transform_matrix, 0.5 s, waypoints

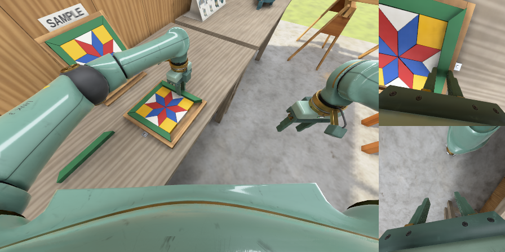R 342 -364 88, -1 0 -100, 2 100 0, 60. L 570 28 47, 0 0 -100, 82 -57 0, 24. Base. Camera 140 -2 483, 48 -1 -88, -2 -100 0
right matrix: -1.000 0.020 -0.011 0.342 0.020 1.000 -0.004 -0.364 0.011 -0.004 -1.000 0.088; gripper: 0.060
left matrix: 0.568 0.823 -0.002 0.570 0.823 -0.568 0.000 0.028 -0.002 -0.002 -1.000 0.047; gripper: 0.024
base: 0.000 0.000 0.000

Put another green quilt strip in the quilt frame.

right matrix: -1.000 0.020 -0.011 0.341 0.020 1.000 -0.004 -0.364 0.011 -0.004 -1.000 0.088
left matrix: 0.567 0.824 -0.003 0.570 0.824 -0.567 0.001 0.027 -0.001 -0.003 -1.000 0.042; gripper: 0.039
